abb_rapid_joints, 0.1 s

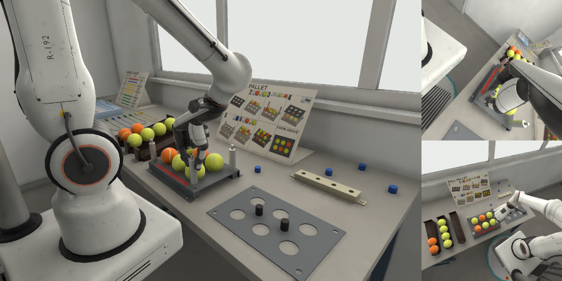R joints 20 -7 139 15 80 -153, 347 23 117, 0 0 -100, 1 100 0, 6, tips 21 47 176, 22 84 178, 10 64 89, -14 60 80, -31 59 73. Torso joints 474. Base. Camera -85 -450 436, 69 63 -37, 66 -75 -4
MoveAbsJ [19.7,-7.5,138.8,14.9,80.2,-152.9], vmax, fine, tool0;
g_MoveTo 5.9;
Set_thumb [21.4,47.0,175.8];
Set_index [22.3,84.1,177.5];
Set_middle [9.6,64.3,89.2];
Set_ring [-14.5,60.0,79.8];
Set_little [-31.0,59.1,72.5];
Set_torso [473.7];
Set_base [0.0,0.0,0.0];

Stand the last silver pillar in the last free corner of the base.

MoveAbsJ [19.7,-6.9,139.1,15.4,79.4,-153.2], vmax, fine, tool0;
g_MoveTo 0.0;
Set_thumb [22.4,62.2,171.5];
Set_index [24.6,69.3,172.6];
Set_middle [9.4,63.6,89.5];
Set_ring [-14.8,60.5,79.5];
Set_little [-30.2,58.8,73.0];
